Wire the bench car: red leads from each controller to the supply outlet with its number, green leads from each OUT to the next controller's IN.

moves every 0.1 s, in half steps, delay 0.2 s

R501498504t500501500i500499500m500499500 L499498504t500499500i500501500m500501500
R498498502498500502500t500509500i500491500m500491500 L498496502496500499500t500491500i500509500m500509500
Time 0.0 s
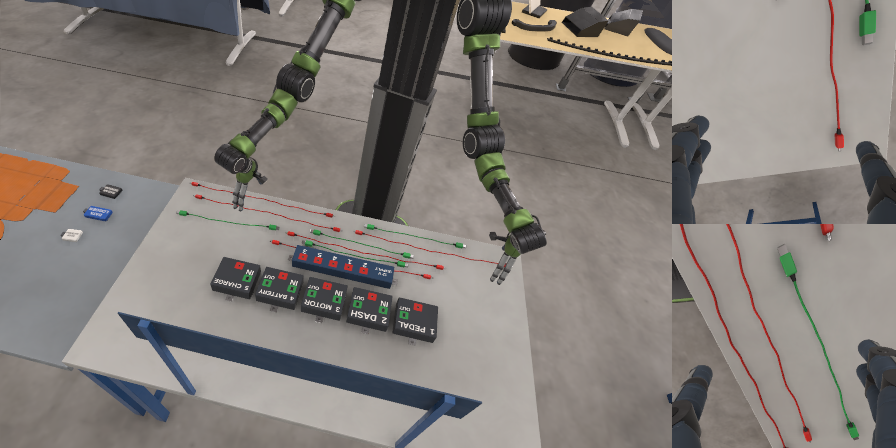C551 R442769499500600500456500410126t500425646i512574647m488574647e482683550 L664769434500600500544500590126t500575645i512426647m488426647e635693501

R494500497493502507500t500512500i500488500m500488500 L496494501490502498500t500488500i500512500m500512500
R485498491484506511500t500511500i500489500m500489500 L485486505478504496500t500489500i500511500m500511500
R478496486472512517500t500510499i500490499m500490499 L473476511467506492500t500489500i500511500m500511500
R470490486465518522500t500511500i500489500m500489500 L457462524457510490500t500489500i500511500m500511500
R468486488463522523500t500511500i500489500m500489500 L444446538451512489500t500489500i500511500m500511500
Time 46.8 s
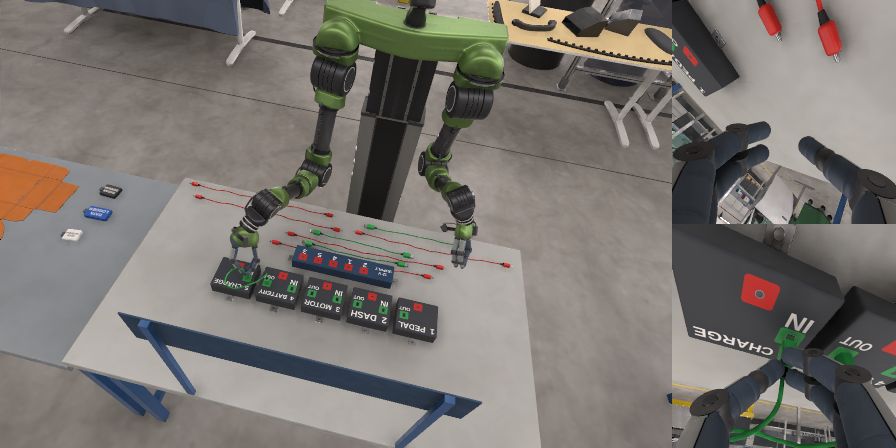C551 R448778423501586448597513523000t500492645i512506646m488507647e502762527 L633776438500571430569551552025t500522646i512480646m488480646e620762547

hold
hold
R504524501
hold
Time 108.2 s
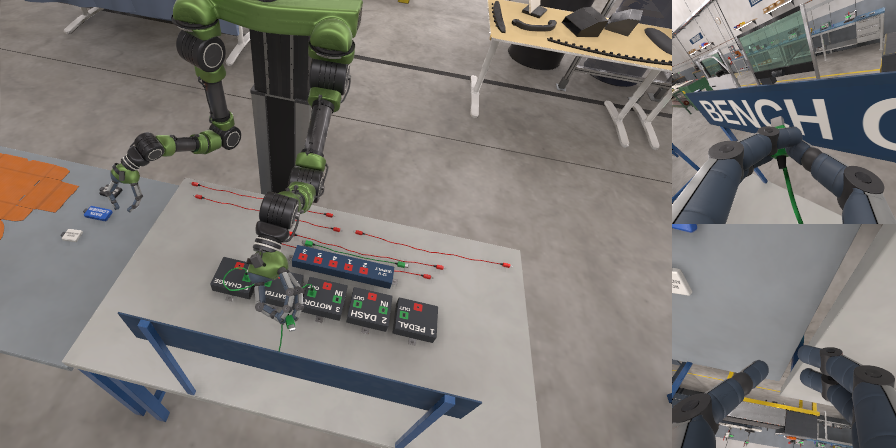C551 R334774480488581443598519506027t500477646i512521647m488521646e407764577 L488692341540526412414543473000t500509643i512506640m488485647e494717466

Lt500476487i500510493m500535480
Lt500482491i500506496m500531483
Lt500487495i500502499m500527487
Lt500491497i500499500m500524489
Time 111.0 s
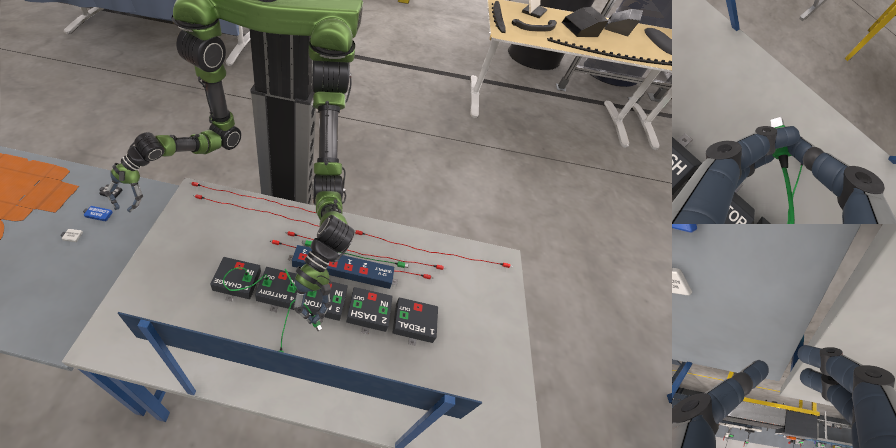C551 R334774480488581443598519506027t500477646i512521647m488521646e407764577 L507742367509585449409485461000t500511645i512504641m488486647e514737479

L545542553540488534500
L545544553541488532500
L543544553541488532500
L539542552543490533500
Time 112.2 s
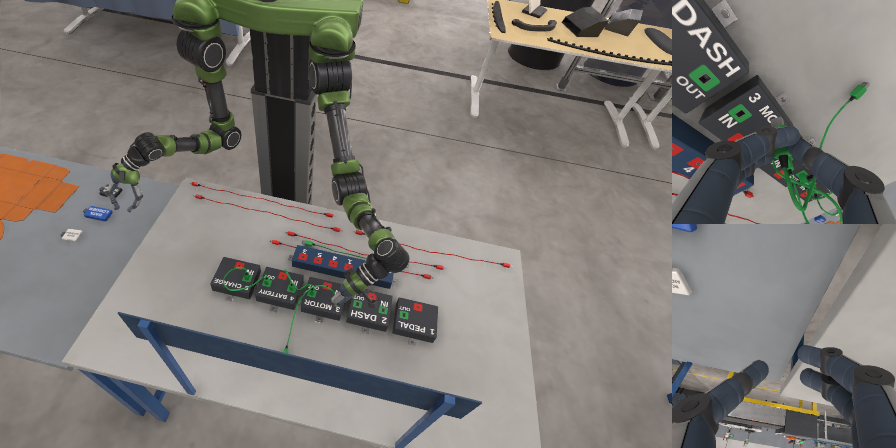C551 R334774480488581443598519506027t500477646i512521647m488521646e407764577 L524762391463593508430478432000t500511645i512504641m488486647e531733479

L518554542536494523500
L514566533527496519500
L508562524518496512500
L503550515
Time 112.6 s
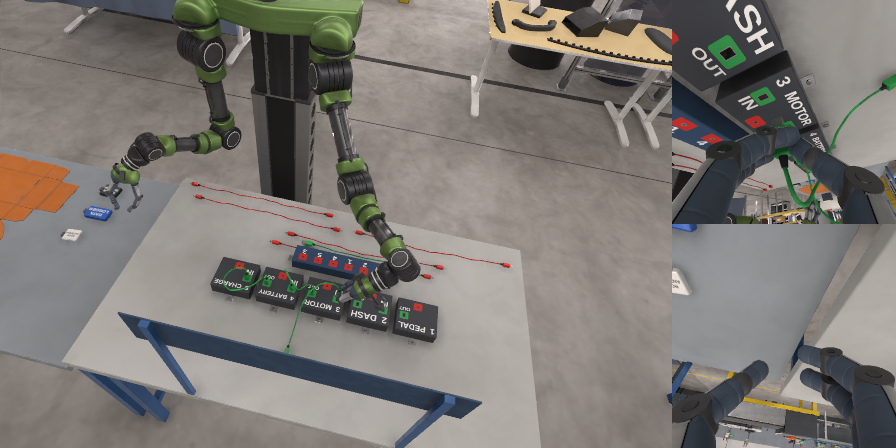C551 R334774480488581443598519506027t500477646i512521647m488521646e407764577 L527768399449582525436483425000t500511645i512504641m488486647e536731479

L498532508
hold
hold
hold
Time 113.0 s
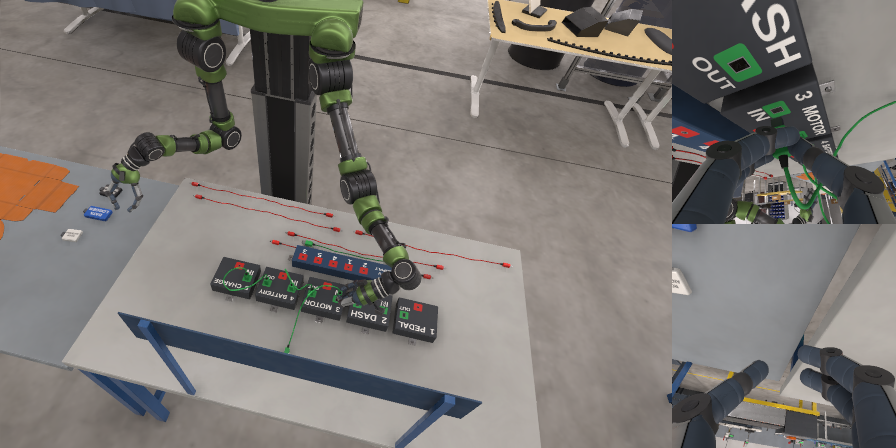C551 R335774480488581443598519506027t500477646i512521647m488521646e407764577 L528777402444577531438486422000t500511645i512504641m488486647e538730478

hold
L497500507494498499500
L494502511488494500500
L493504515484492499500
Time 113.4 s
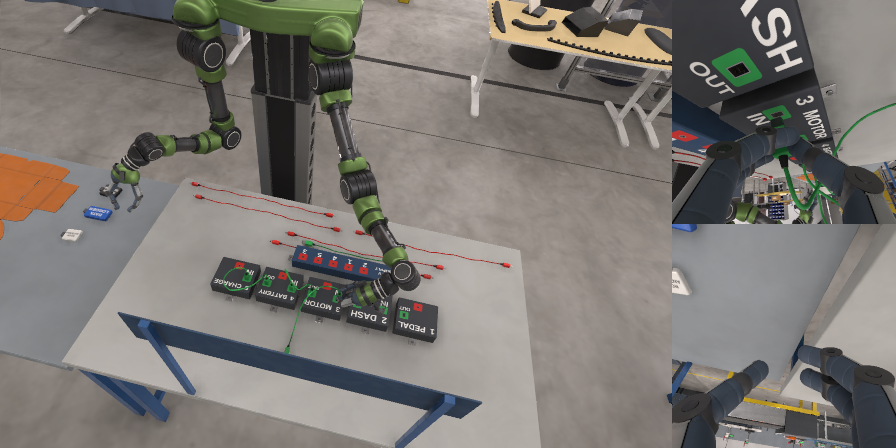C551 R334774480488581443598519506027t500477646i512521647m488521646e407764577 L528778401444577531438486422000t500511645i512504641m488486647e538729478

L493504513484492499500
L496506511
L497510506
L497512504
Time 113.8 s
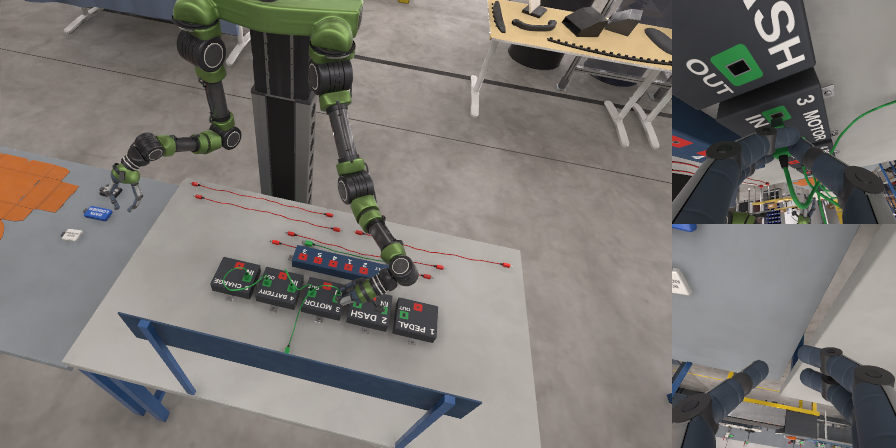C551 R334774480488581443598519506027t500477646i512521647m488521646e407764577 L527779403444579524441481422000t500511645i512504641m488486647e536736483

L498512502
L500508502
Lt500486494i500503498m500524488
L499504504t500482492i500506497m500527486
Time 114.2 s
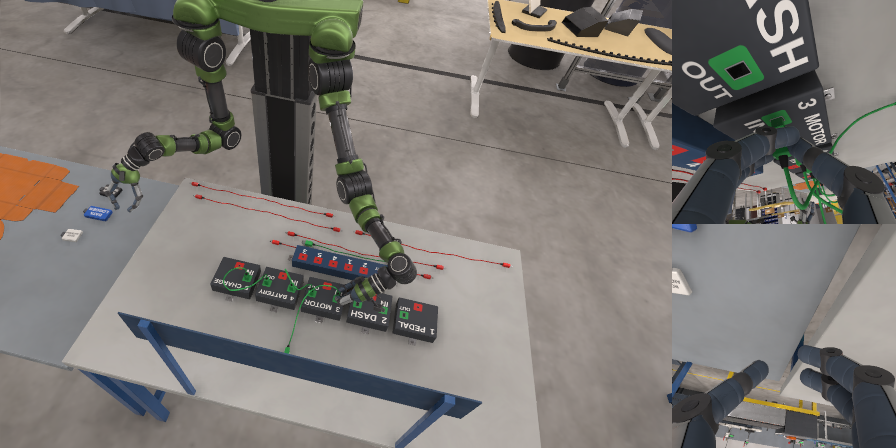C551 R334774480488581443598519506027t500477646i512521647m488521646e407764577 L527780403444580521442480421000t500511645i512504641m488486647e535737485

Lt500479489i500508495m500529484
Lt500475487i500510494m500532482
Lt500472484i500512492m500534480
Lt500470481i500514490m500537477
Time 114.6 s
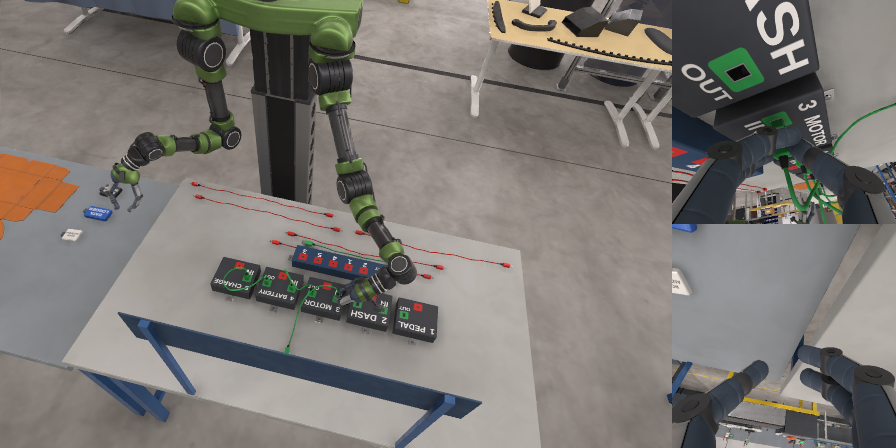C551 R334774480488581443598519506027t500477646i512521647m488521646e407764577 L527781403443580521442479421000t500511645i512505641m488486647e535737485

L497506504
L497510504
L497514504t500471482
L495518503
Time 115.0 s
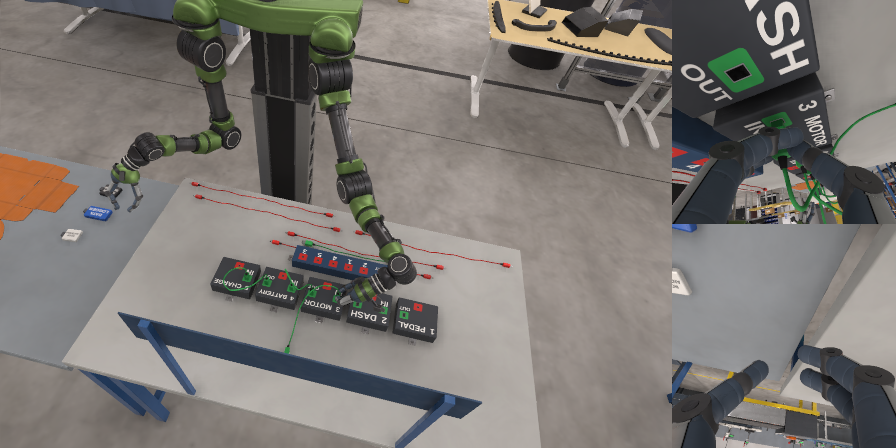C551 R334774480488581443598519506027t500477646i512521647m488521646e407764577 L527781403443580521442479421000t500510644i512507640m488486647e535737485

L495518503
L495518503
L497518504
hold
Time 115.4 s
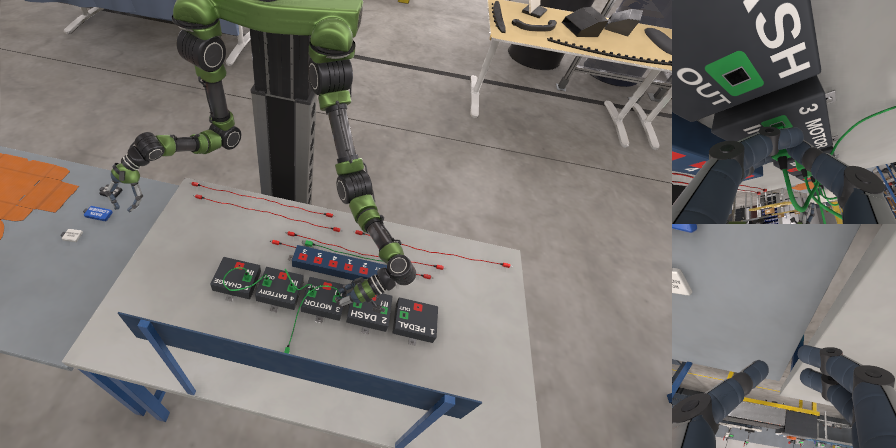C551 R334774480488581443598519506027t500477646i512521647m488521646e407764577 L527782403443580521442479421000t500510644i512507640m488486647e535737485

hold
hold
L497506504t500478488i500510494m500530484
L497496504t500492497i500503498m500511496
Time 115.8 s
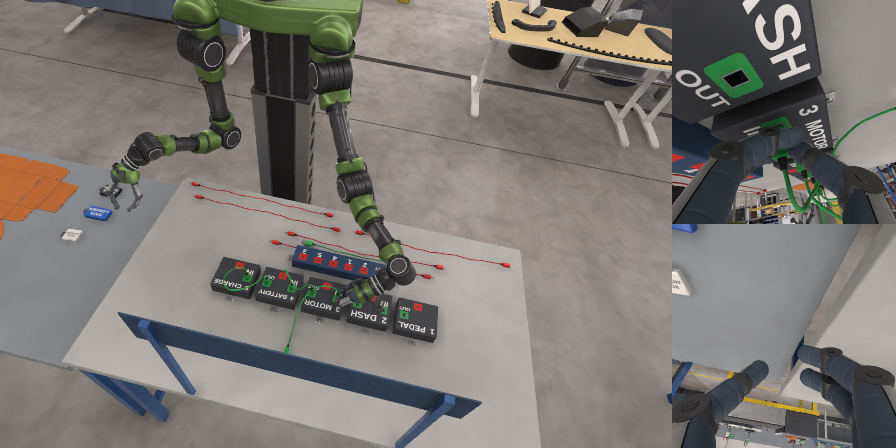C551 R334774481488581443598519506027t500477646i512521647m488521646e407764577 L527782403443580521442479421000t500510643i512507640m488486646e536737484

Lt500501500i500499500m500499500
L497494504t500502500i500498500m500498500
L497490504t500503500i500497500m500498500
L497482506t500501500i500497500m500499500
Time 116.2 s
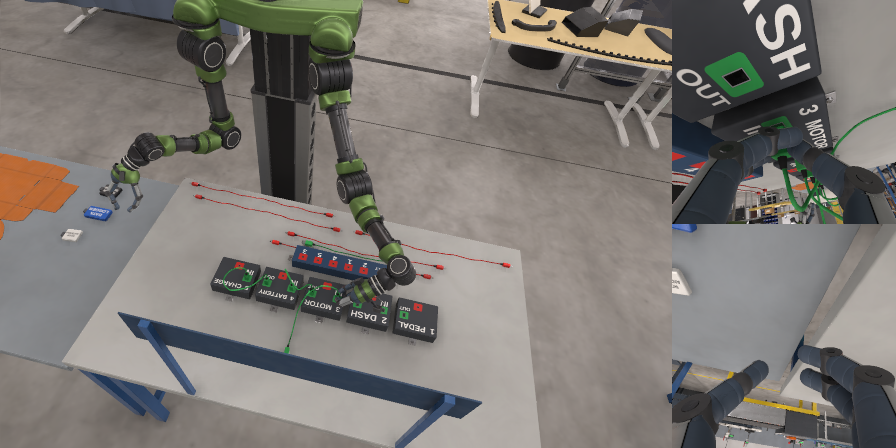C551 R334774480488581443598519506027t500477646i512521647m488521646e407764577 L527782403443580521442480421000t500511644i512506640m488484647e535737485

L495476503
L495474503t500499500
hold
L497488504t500501500i500492502m500501499
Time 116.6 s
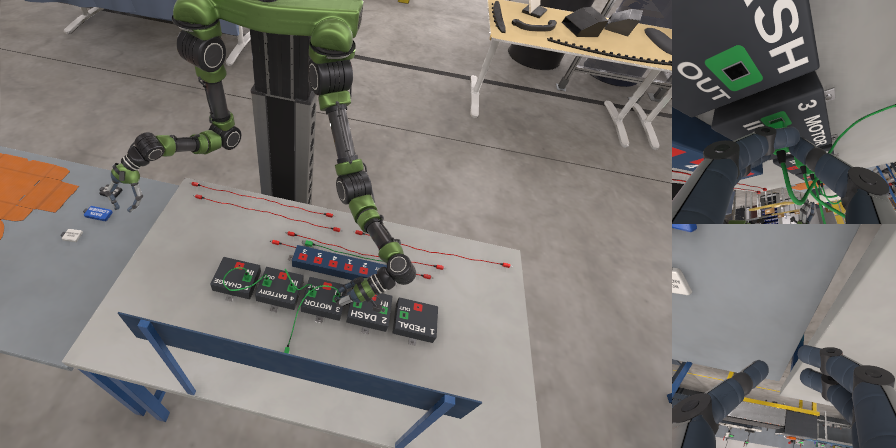C551 R334774480488581443598519506027t500477646i512521647m488521646e407764577 L527781403444580521442480421003t500513644i512504640m488482647e535738485

Lt500503501i500486505m500502500
Li500485505
Li500485505
Li500485506m500501500
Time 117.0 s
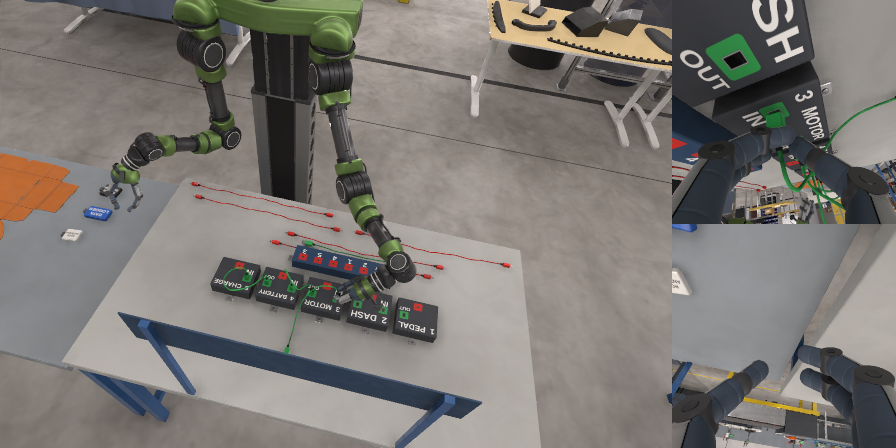C551 R334774480488581443598519506027t500477646i512521647m488521646e407764577 L526778403444580521442480421005t500513644i512499641m488483647e535738485

Li500488504
L500498502t500497501i500500502m500506500
Li500505500
Lt500496501m500506500
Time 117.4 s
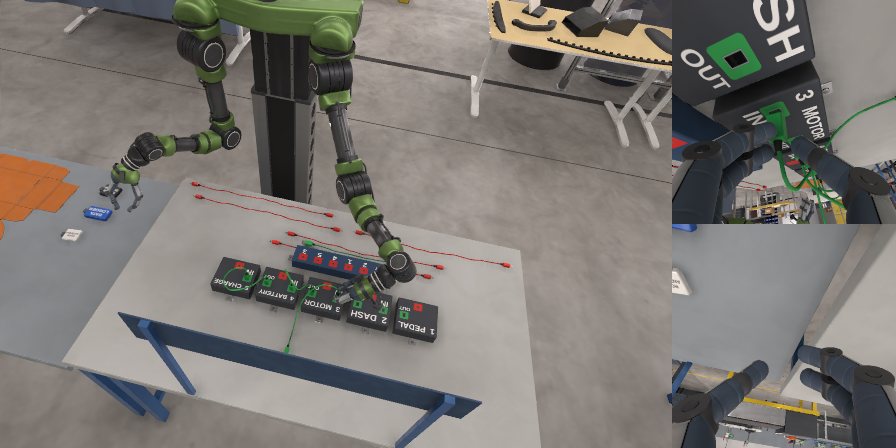C551 R334774480488581443598519506027t500477646i512521647m488521646e407764577 L526778403444580521442480421014t500515645i512484647m488484647e535738485

Lt500495500i500507499m500507499
Lt500494500i500506500m500507500
Lt500494500i500506500m500501500
Lt500499499i500506499m500500499
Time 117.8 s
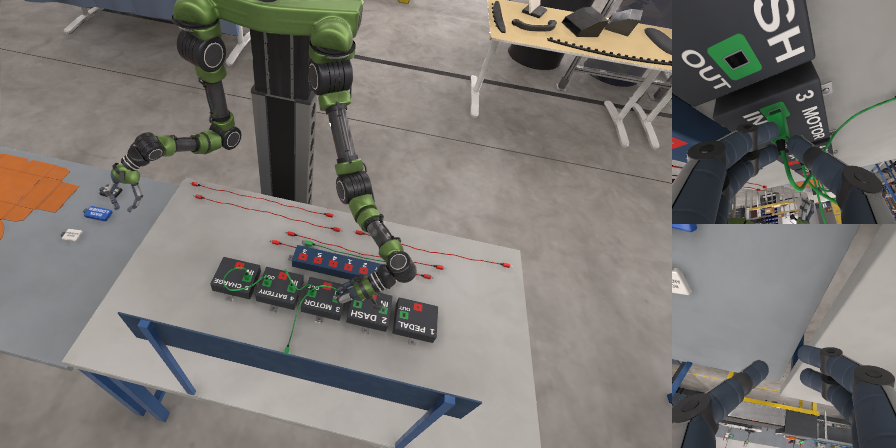C551 R335774480488581443598519506027t500477646i512521647m488521646e407764577 L526778403444580521442480421005t500511646i512488647m488489647e535738485

Lt500495498i500505498m500506498
Lt500489495i500509496m500512496
L496502501i500509496
L496506501
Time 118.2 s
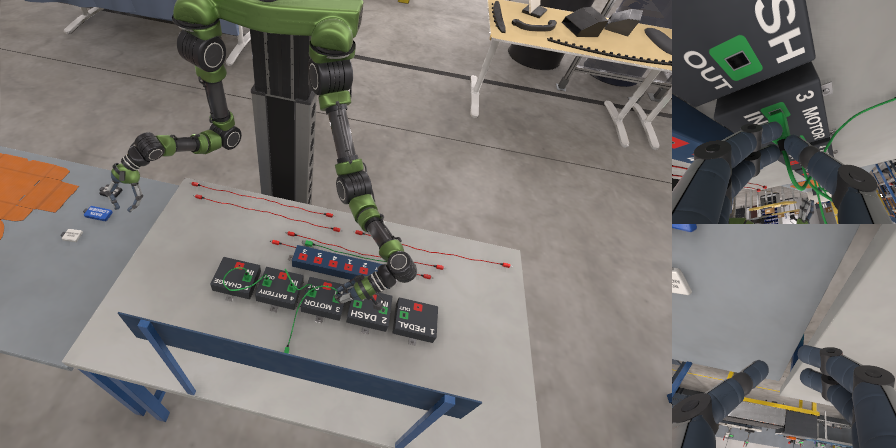C551 R335774480488581443598519506027t500477646i512521647m488521646e407764577 L527778403444580521442480421002t500509646i512490648m488490647e535738485

L496510501t500495498i500503499m500509497
L496512501
hold
Lt500494497i500503499m500510496
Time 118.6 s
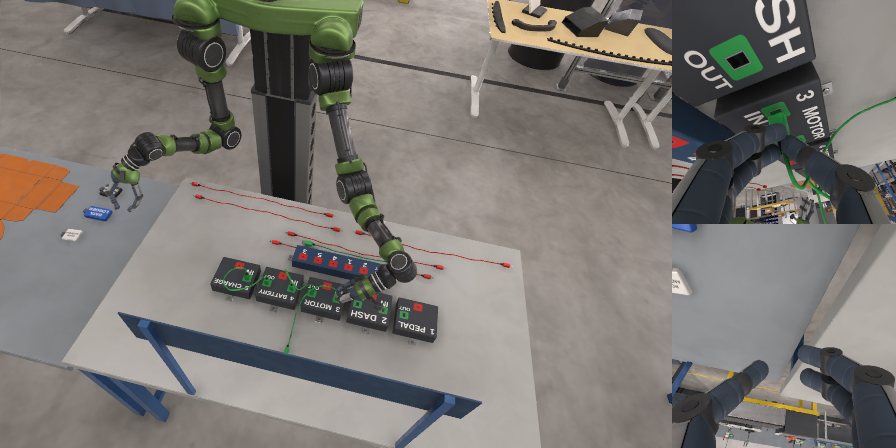C551 R335774480488581443598519506027t500477646i512521647m488521646e407764577 L527778403444580521442480421000t500506645i512494646m488490648e535737485

hold
Lt500492496i500505498m500512495
hold
Lt500491496i500506498m500513495
L497510504t500490495m500514494
L499514504
L499518504t500488495i500507497m500515494
L501522504
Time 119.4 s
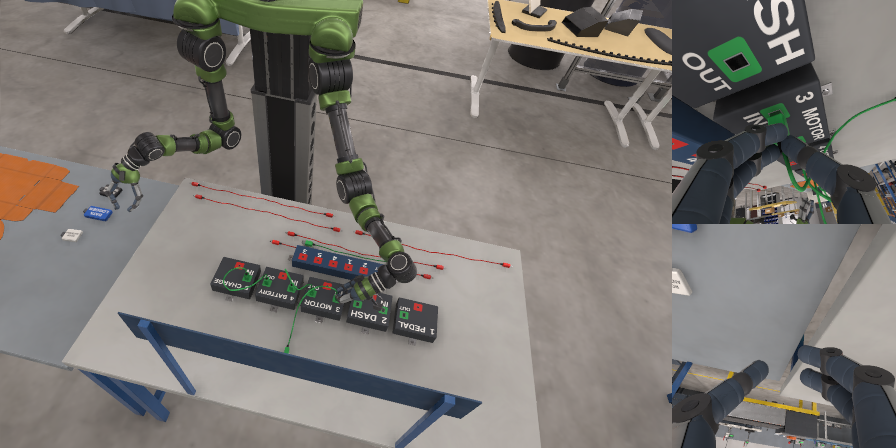C551 R334774480488581443598519506027t500477646i512521647m488521646e407764577 L527778403444580521442480421000t500506645i512494646m488490648e535737485

L501526506t500486494i500508497m500516493
L501530506t500485493i500509496m500517492
L499532506
hold
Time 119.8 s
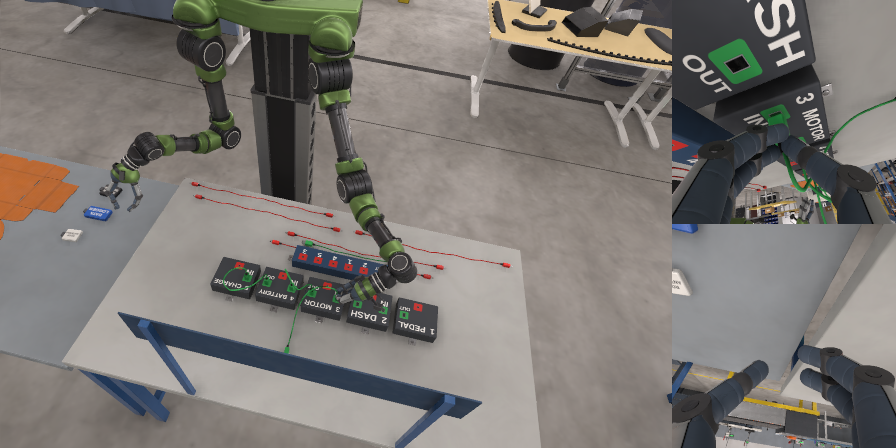C551 R334774481488581443598519506027t500477646i512521647m488521646e407764577 L527779403443580521442479421000t500506645i512496645m488490648e536737484

hold
hold
hold
L499524504
L502526502
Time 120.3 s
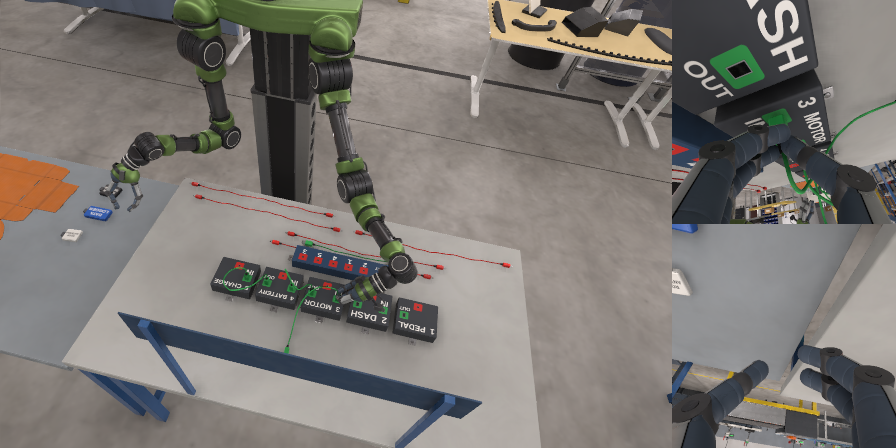C551 R334774481488581443598519506027t500477646i512521647m488521646e407764577 L527780403443580521442479421000t500506645i512497645m488490649e536737484

hold
L502524502t500486493i500506497m500517492
L500510502t500493496i500501499m500510495
R501498496 L500496502t500506499i500490501m500499497
R499492484498498502500 L506486499498500498500t500515501i500483502m500490498
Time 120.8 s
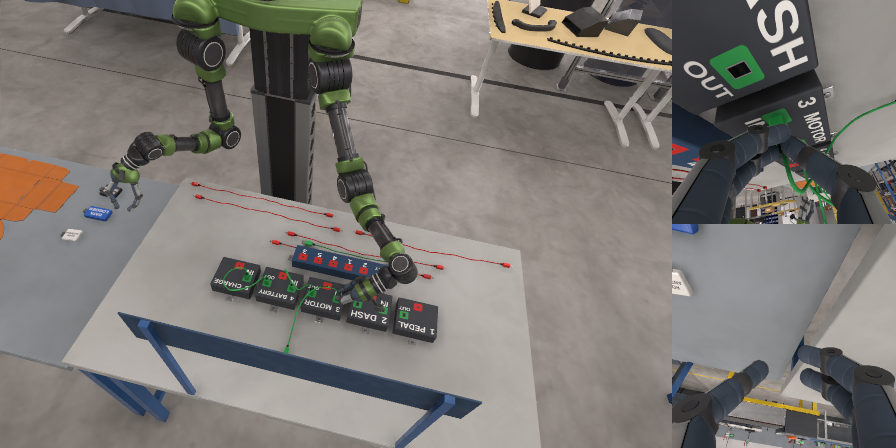C551 R334774481488581443598519506027t500477646i512521647m488521646e407764577 L527780403443579521442479421000t500506645i512497645m488490649e536736484

R498482469495494503500 L515472495t500517502i500483503m500489499
R497468442493490505500 L525448488492502498500m500489500
R496456416491486506500 L530430483487506495500t500505500m500495500
R496448393489484506500 L521430476478510488500t500501500i500498500m500499500
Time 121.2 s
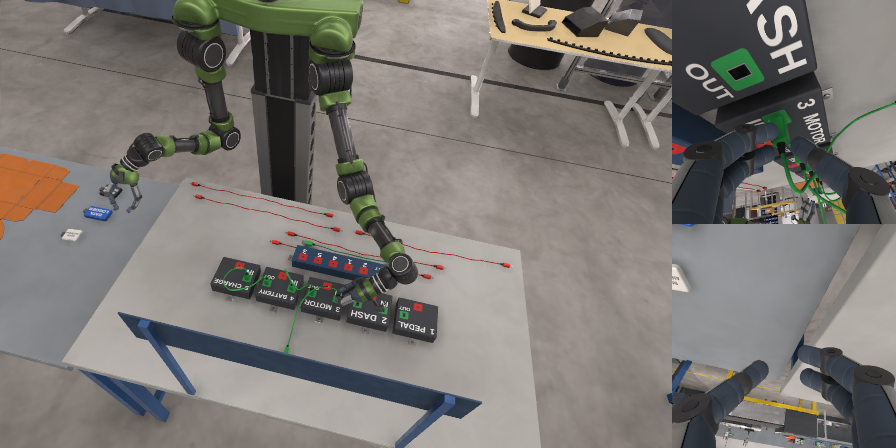C551 R334773478488581442598519506027t500477646i512521647m488521646e406765576 L528779402443580521442479421017t500518645i512484646m488483646e536737484

R497442379489484506500 L508442469469514482500
R498440373489484506500 L492460468463516479500
R500438374491486506500 L479474470460518476500
R500438374491486504500 L473482472458520476500
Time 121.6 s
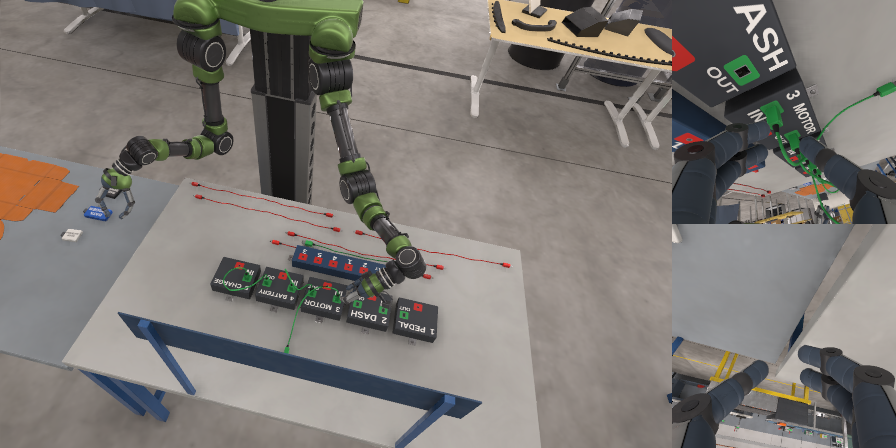C551 R334766464490577437596523513027t500477646i512521647m488521646e399765566 L532769399448584515438475426027t500523645i512479647m488479646e538734482

R500438376491488504500 L470486474456520475500
R500438376493488503500 L468486474456520475500
R499440378493488503500 L467488471458520476500
R500448396496490501500 L465488471458522476500
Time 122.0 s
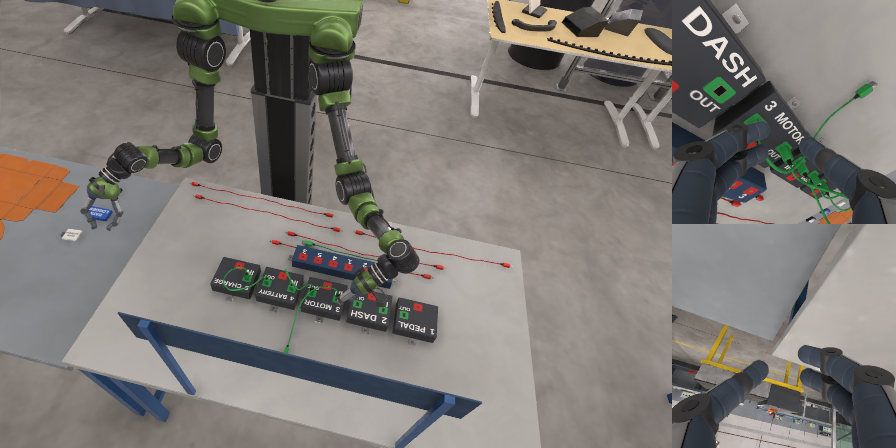C551 R334757444492574433595526519027t500477646i512521647m488521646e391762551 L529766394460592501427469439026t500523645i512479647m488479646e534737483

R499460420 L463488472458522476500
R501474453 L463488472458524476500
L460486474458524476500
L460486474460524474500
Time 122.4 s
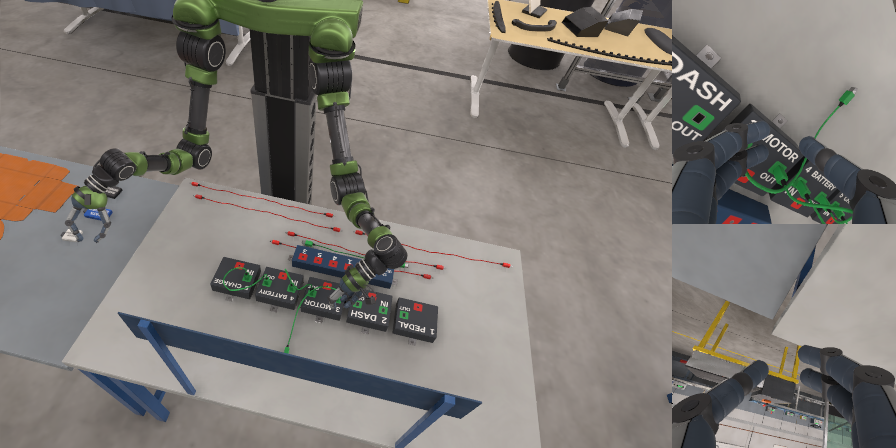C551 R334749427495573431593528523027t500477646i512521647m488521646e385757536 L524765388472595484417467455026t500523645i512479647m488479646e529740485

L458488474460524474500
L459488472460524474500
L459490472460524474500
L459490472460526474500
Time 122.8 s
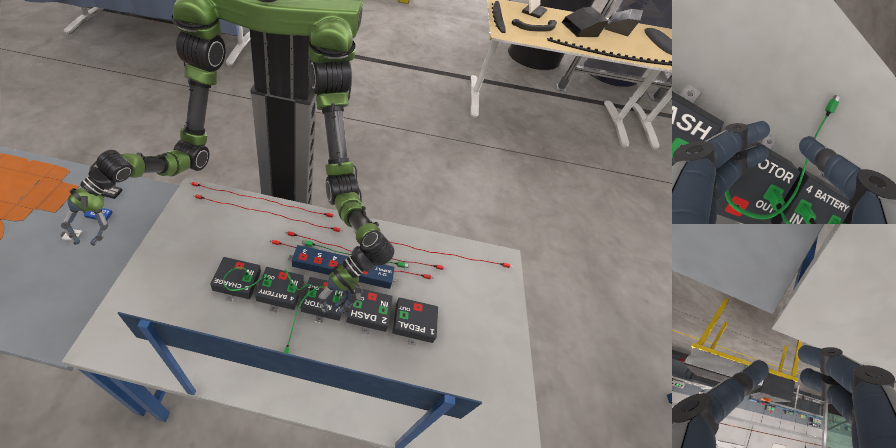C551 R334747424496572431593528523027t500477646i512521647m488521646e385756534 L519763384481592467408471473026t500523645i512479647m488479646e525742487

L457490471463526472500
L457490471463526472500
L455492471463526472500
L457492471463526472500
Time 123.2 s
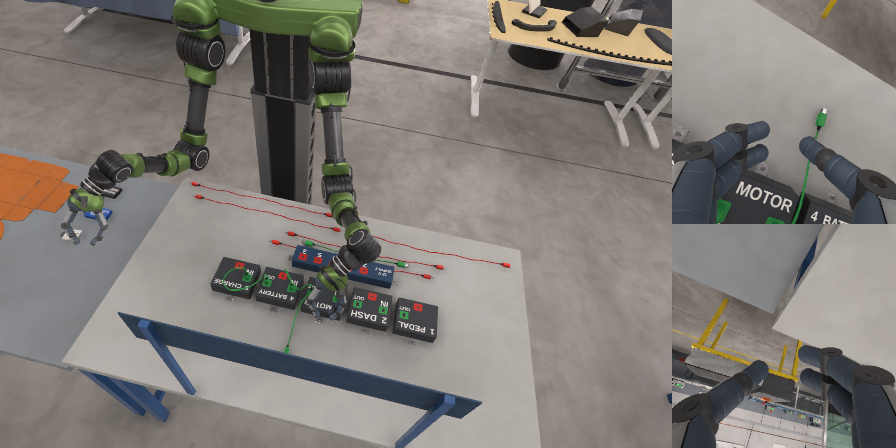C551 R334747424496572431593528523027t500477646i512521647m488521646e385756534 L513761378488586450402481490026t500523645i512479647m488479646e521744489

L457492471465526473500
L464494475472524476500
L473496481477518481500
L484496489
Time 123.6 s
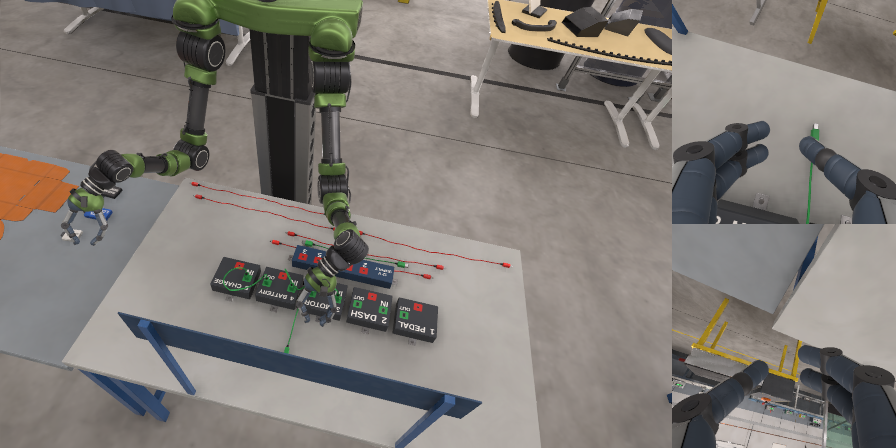C551 R334747424496572431593528523027t500477646i512521647m488521646e385756534 L506760373493576436400495506026t500523645i512479647m488479646e517746490

hold
R500498502
hold
hold
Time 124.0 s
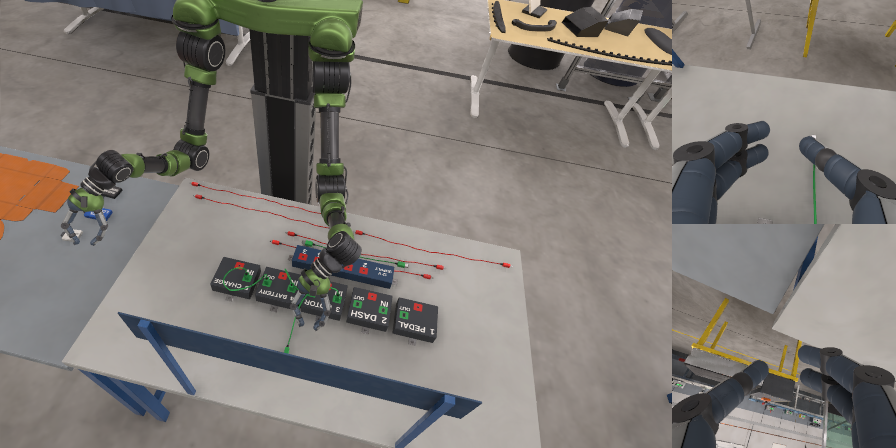C551 R334747424496572431593528523027t500477646i512521647m488521646e385756534 L503760370493571429401504514026t500523645i512479647m488479646e516746490

hold
hold
R502498502
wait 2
R502504502 L500504502
R500516502e498516498 L500516502e500516498
R500536502e498534498 L500536502e500534498
R500552502e498550498 L499552504e500550498
R500560502e500558500 L500560502e500556498
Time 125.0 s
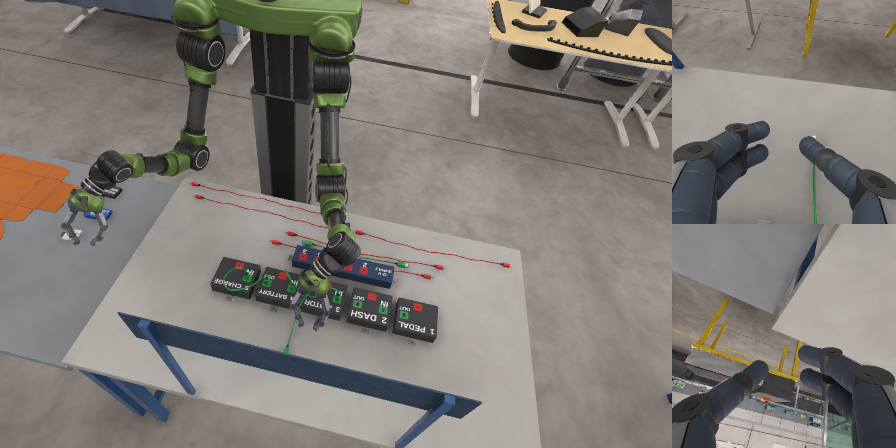C551 R334748424496572431593528523027t500477646i512521647m488521646e385756534 L502760370493570429401505514026t500523645i512479647m488479646e515746490

R500558502e498558498 L500558502e500556498
R502546502e497550495 L500544502e501550496
hold
hold
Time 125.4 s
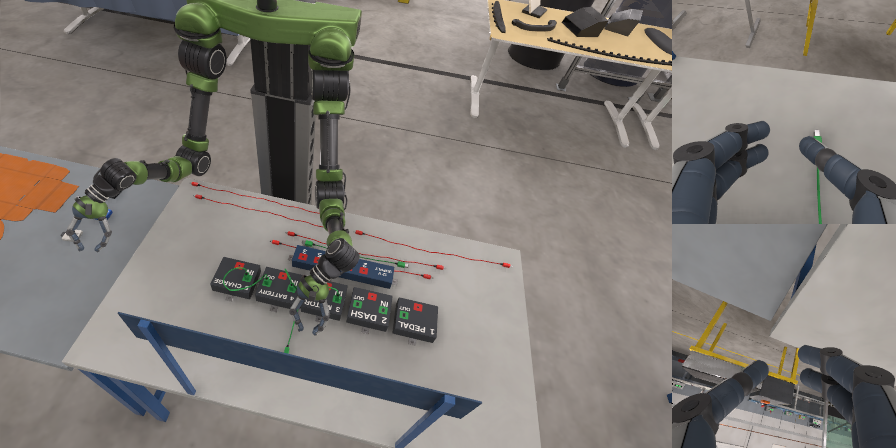C551 R334756424496572431593528523027t500477646i512521647m488521646e385764534 L502769370493570429401504514026t500523645i512479647m488479646e515754490

hold
hold
L494494499496504497500
L487486495491508492500
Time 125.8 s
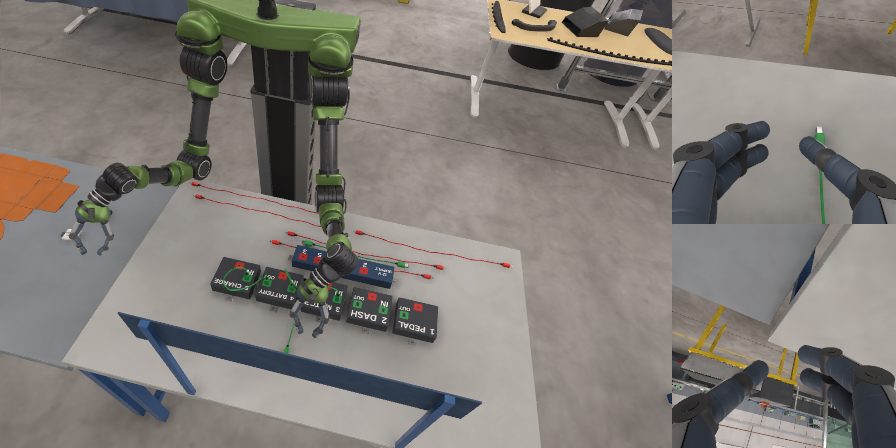C551 R334760424496572431593528523027t500477646i512521647m488521646e385768534 L502772370493570429401505514026t500523645i512479647m488479646e515758490

L472476488482516486500
R500498502 L458474484477522481500
L445490481476530475500
L439516480479532473500
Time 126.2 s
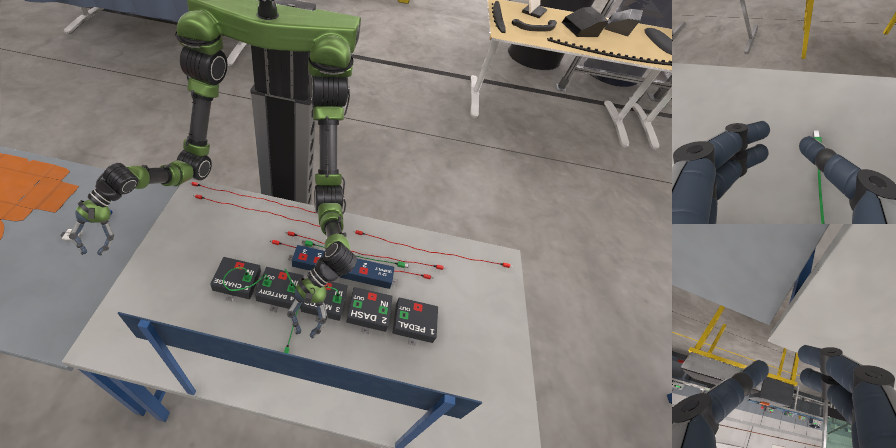C551 R334760424496572431593528523027t500477646i512521647m488521646e385768534 L500770369493567426402509518026t500523645i512479647m488479646e515758489

L438550482485532473500
L445574487492530478500
L461572492497522485500
L478558500
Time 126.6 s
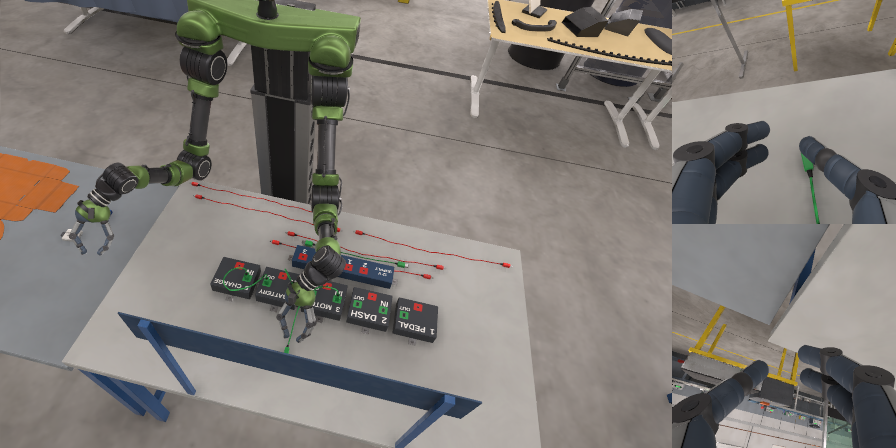C551 R334760424496572431593528523027t500477646i512521647m488521646e385768534 L491773365489560421409525532026t500523645i512479647m488479646e512757488

L489534502
L495516503500502498500
hold
hold
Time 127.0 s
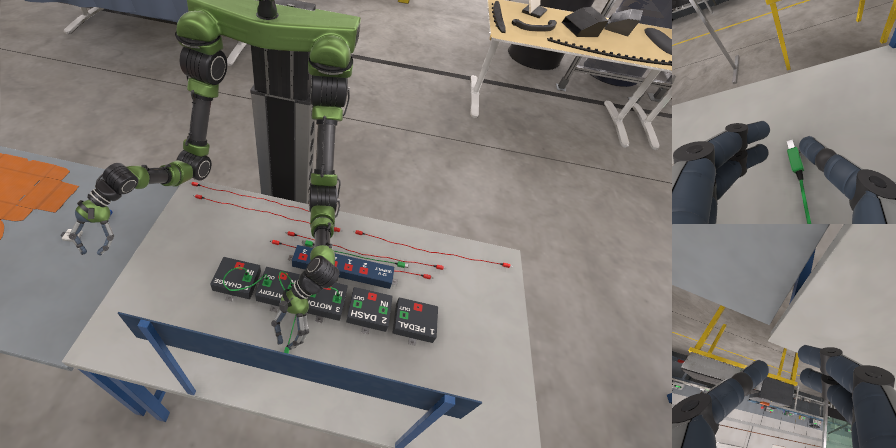C551 R334760424496572431593528523027t500477646i512521647m488521646e385768534 L487782365486560421413530538026t500523645i512479647m488479646e510757487

L502500502
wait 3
L502498502
L502498502
hold
L502498502
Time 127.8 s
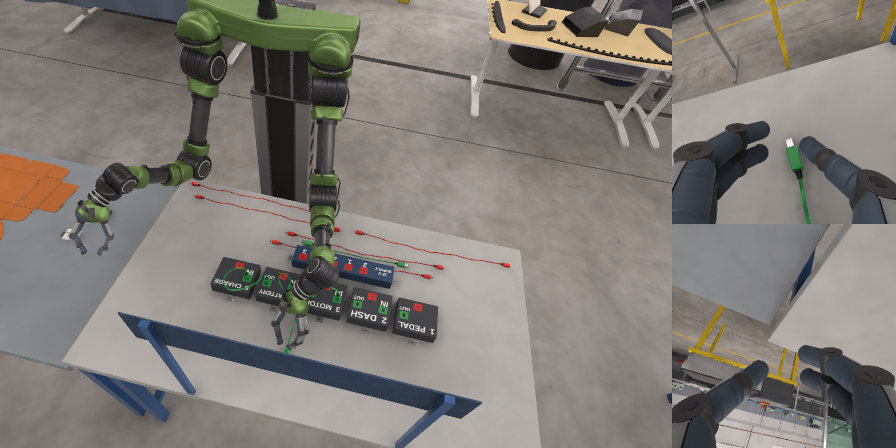C551 R334760424496572431593528523027t500477646i512521647m488521646e385768534 L487782365486561422413530539026t500523645i512479647m488479646e510757487

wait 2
L499516506496496501500
L498536508492494500500
L496554509487492502500
L496560509487490502500
L497556507
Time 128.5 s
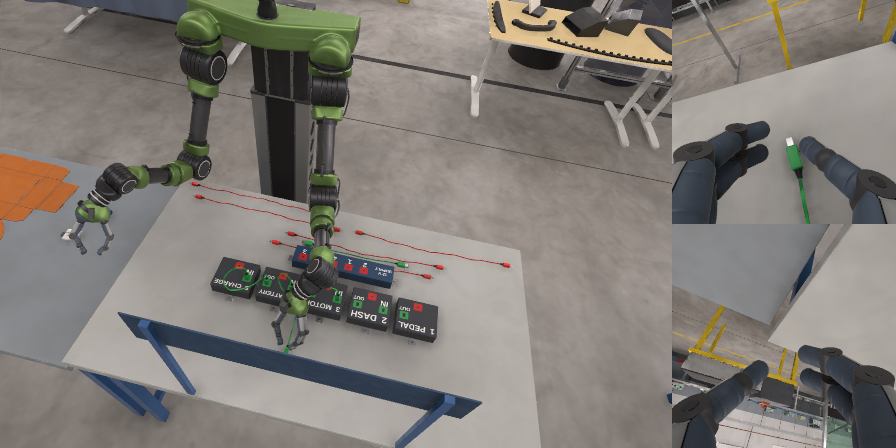C551 R334760424496572431593528523027t500477646i512521647m488521646e385768534 L487783365487560421412530538026t500523645i512479647m488479646e510758489

L499548506494496501500t500496500i500505500m500504500
L499534504t500495500i500506500m500505500
L499522504t500495500
Lt500495500i500506500m500505500
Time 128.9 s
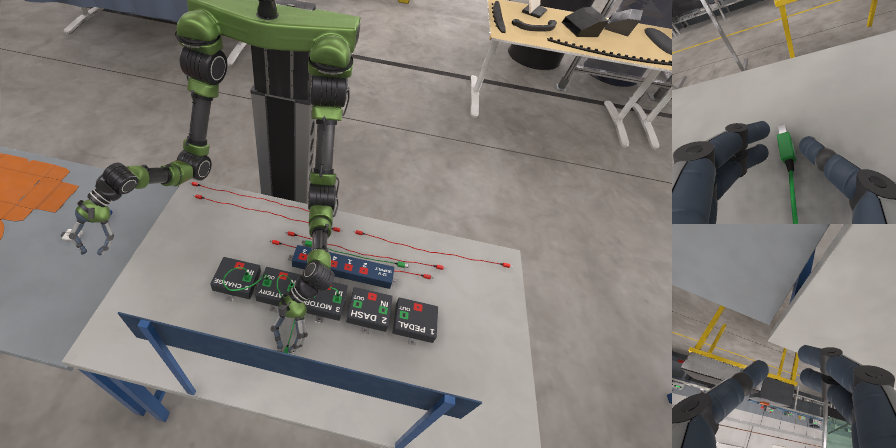C551 R334760424496572431593528523027t500477646i512521647m488521646e385768534 L486793366490555417411531532025t500522645i512479647m488480646e509761493

Lt500495500i500506500m500505500
Lt500495500i500506500m500505500
L502500502t500495500i500506500m500505500
Lt500499500i500506500m500501500
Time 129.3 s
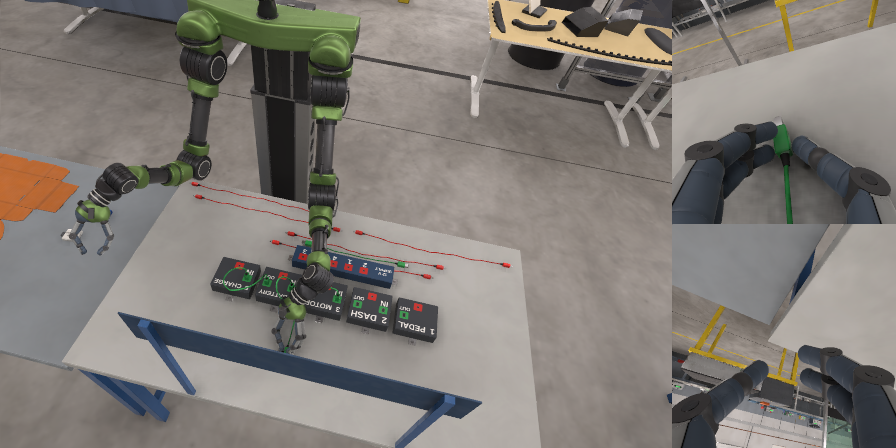C551 R334760424496572431593528523027t500477646i512521647m488521646e385768534 L486796366490555417411532531014t500516645i512486647m488485647e509761494

Lt500501500i500506500
Lt500490495i500508496m500508496
Lt500479490i500514492m500516493
Lt500472484i500519489m500522490
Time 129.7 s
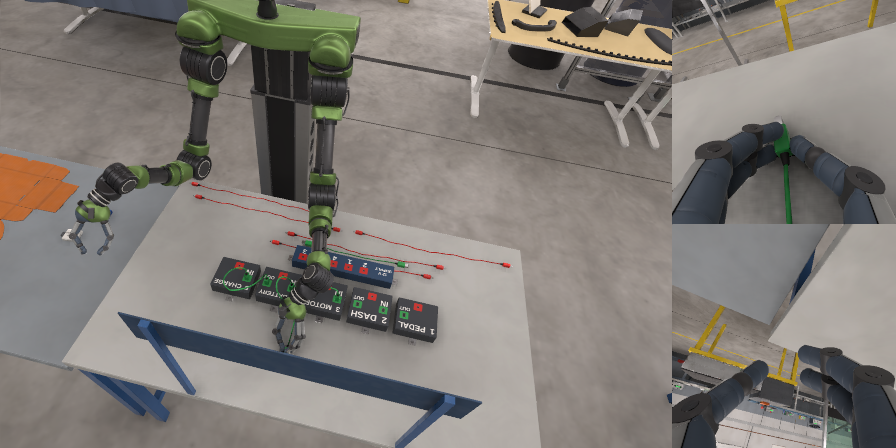C551 R334760424496572431593528523027t500477646i512521647m488521646e385768534 L486796366490554417411532531008t500514646i512491648m488487647e509761494

Lt500475486i500515492m500522489
Lt500477487i500510495m500525488
Lt500481490i500509495
L502496502
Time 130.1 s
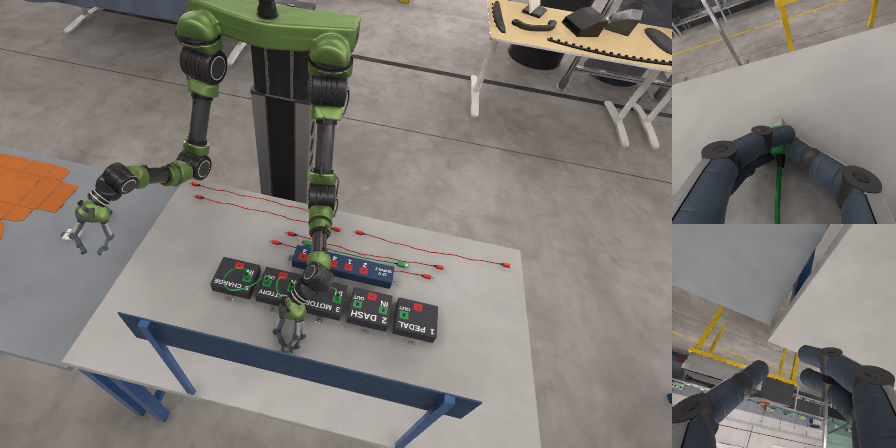C551 R334760424496572431593528523027t500477646i512521647m488521646e385768534 L486796366490554417411532531000t500507643i512502642m488486647e509761494

L502486500t500482490
L502470500
L500442498t500486494i500505498m500523490
L501418496500502500500t500492497i500501500m500518492
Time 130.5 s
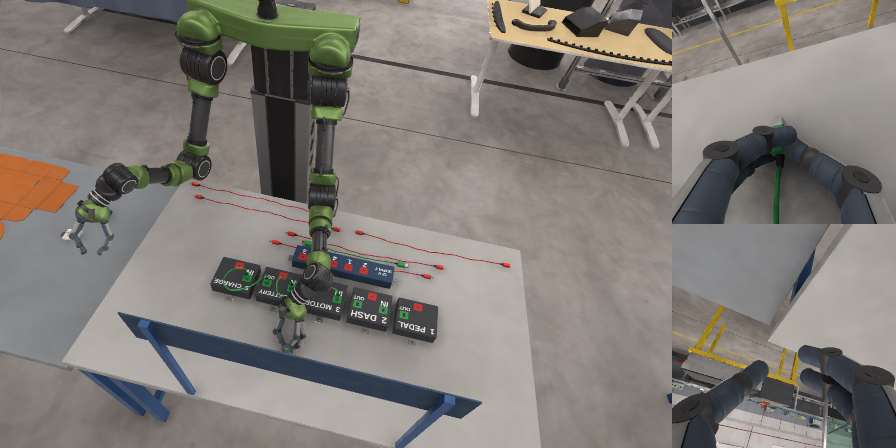C551 R334760424496572431593528523027t500477646i512521647m488521646e385768534 L486795366490555417411532532000t500507643i512502642m488486647e509761494

L501398496498504500500t500495499i500499501m500516494
L504390499497506495500t500494498
L514386503490510486500
L523384507487516475500
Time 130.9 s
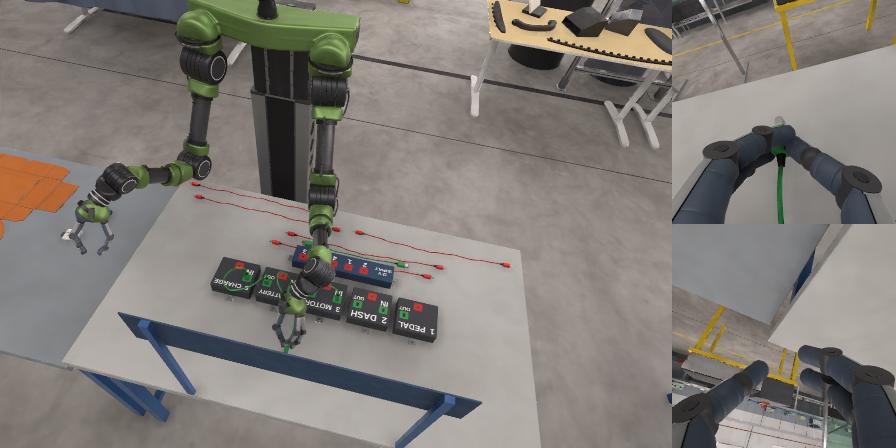C551 R334760424496572431593528523027t500477646i512521647m488521646e385768534 L486784365489554417411532532000t500509644i512501643m488486647e509760492

L531382510482520466500
L538384515479522461500
L539388518477522459500
L541394520478522457500
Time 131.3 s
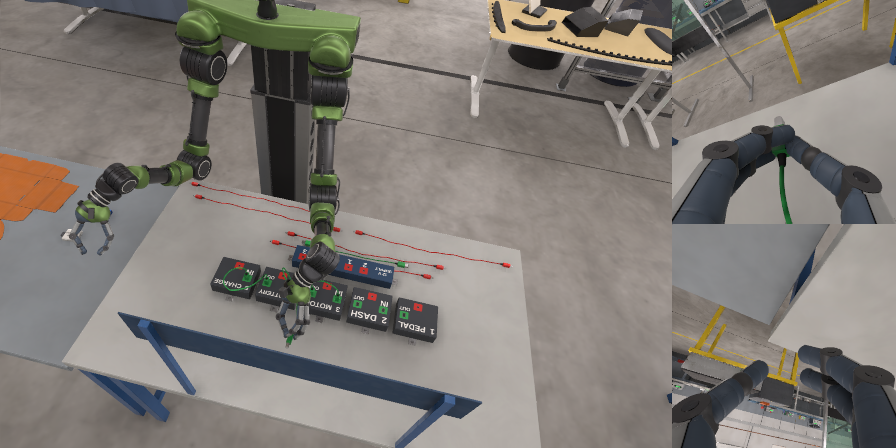C551 R334760424496572431593528523027t500477646i512521647m488521646e385768534 L490766366489550414419545537000t500510644i512501643m488487647e510759490

L541416520480524457500
L541442520482524456500
L539468520482526458500
L537482519482528458500
